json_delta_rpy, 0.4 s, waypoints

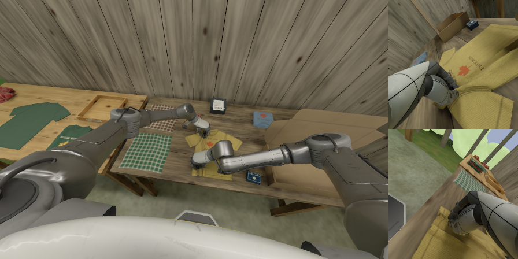R 419 31 17, 0 0 -100, 0 100 0, 0, tips 18 48 131, 24 63 135, 7 60 134, -11 58 131. L 645 30 17, 0 -1 -100, -1 100 -1, 0, tips 18 -47 132, 25 -62 135, 6 -60 134, -11 -56 131. Base. Head 9 52. Camera 130 11 735, 61 9 -79, 15 -99 0

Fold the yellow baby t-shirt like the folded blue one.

{"right": {"position": {"x": -0.2, "y": 0.3, "z": 17.6}, "rotation": {"roll": -0.2, "pitch": 0.0, "yaw": 0.0}, "thumb": {"thumb_x": 3.0, "thumb_y": 30.3, "thumb_z": -17.0}, "index": {"index_x": -2.5, "index_y": -21.6, "index_z": -9.4}, "middle": {"middle_x": -0.9, "middle_y": -8.1, "middle_z": -4.2}, "ring": {"ring_x": 0.0, "ring_y": -0.1, "ring_z": 0.0}}, "left": {"position": {"x": -1.3, "y": 2.1, "z": 16.3}, "rotation": {"roll": 0.3, "pitch": 0.0, "yaw": -0.1}, "thumb": {"thumb_x": 4.0, "thumb_y": -31.7, "thumb_z": -17.3}, "index": {"index_x": -3.8, "index_y": 23.0, "index_z": -10.6}, "middle": {"middle_x": -0.2, "middle_y": 9.5, "middle_z": -4.8}, "ring": {"ring_x": 0.0, "ring_y": 0.1, "ring_z": 0.0}}, "base": {"forward": 0.0, "left": 0.1, "turn_left": 0.0}}
